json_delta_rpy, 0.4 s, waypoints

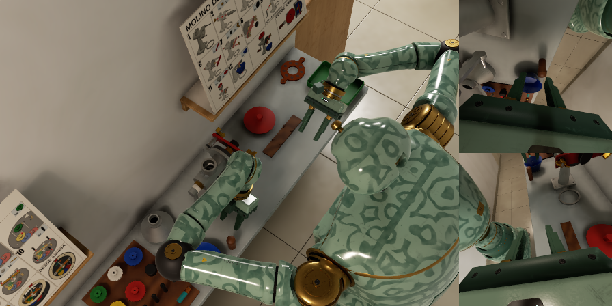R 369 -185 934, 0 79 -62, 100 0 0, 41. L 395 162 910, -1 37 -93, -100 3 2, 39. Base. Camera -8 537 2315, 33 -34 -88, -79 -61 -7

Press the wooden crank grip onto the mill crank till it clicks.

{"right": {"position": {"x": -0.1, "y": 0.0, "z": 0.2}}, "left": {"position": {"x": -20.5, "y": -10.9, "z": -16.4}, "rotation": {"roll": 22.8, "pitch": -0.3, "yaw": 0.0}}, "base": {"forward": 0.0, "left": 0.1, "turn_left": 0.0}}
